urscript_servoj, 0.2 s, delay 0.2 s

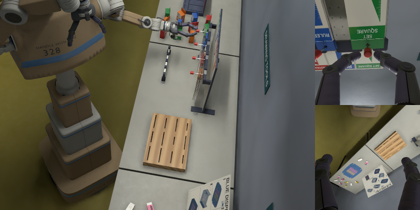R joints 155 -18 -124 49 62 108 -153, 252 49 702, 9 0 -100, 0 100 0, 126, tips 0 -74 146, 0 74 147. L joints -39 15 54 71 5 32 -48, 90 780 262, 67 74 2, -74 67 0, 23, tips 0 20 146, 0 -20 146. Torso joints 742. Base. Camera 1230 -344 1729, -45 36 -82, 54 84 7
servoj([2.7023, -0.3209, -2.1669, 0.8630, 1.0823, 1.8787, -2.6660]) # right
rq_move(0) # right
set_thumb([0.000, -0.074, 0.146]) # right
set_index([0.000, 0.074, 0.147]) # right
servoj([-0.6799, 0.2653, 0.9405, 1.2405, 0.0948, 0.5597, -0.8443]) # left
rq_move(208) # left
set_thumb([0.000, 0.020, 0.146]) # left
set_index([0.000, -0.020, 0.146]) # left
set_torso([0.742])
set_base([0.000, 0.000, 0.0000])

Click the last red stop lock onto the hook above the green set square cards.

servoj([2.7024, -0.3206, -2.1671, 0.8638, 1.0829, 1.8785, -2.6656]) # right
servoj([-0.6607, 0.2928, 0.9367, 1.2133, 0.0928, 0.5533, -0.8444]) # left
